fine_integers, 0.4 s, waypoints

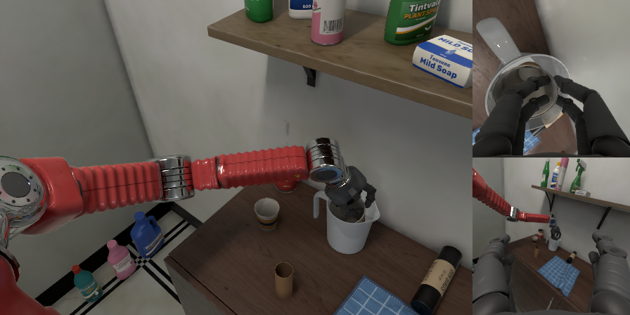R 373 -110 1304, 20 98 -7, 95 -18 26, 126, tips 18 -74 147, 18 74 147, -18 74 147, -18 -74 147. L 630 509 1002, 47 20 -86, 78 35 52, 2, tips 19 9 147, 18 -9 146, -18 -10 146, -18 11 147. Camera 359 -85 1721, -3 75 -66, 100 -4 -9
37282,-10959,130400,-12991,-13699,-14977,12610,1842,-7382,14668,1842,7363,14674,-1842,7363,14674,-1842,-7363,14674,62960,50942,100152,15140,23204,6403,231,1861,926,14686,1842,-905,14626,-1842,-985,14601,-1842,1050,14696

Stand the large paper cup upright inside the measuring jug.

37274,-10957,130388,-12988,-13697,-14980,12610,1842,-7381,14669,1842,7362,14675,-1842,7362,14675,-1842,-7362,14675,62936,50978,98478,15125,23192,6431,0,1851,554,14479,1842,-488,14475,-1842,-628,14466,-1842,733,14583
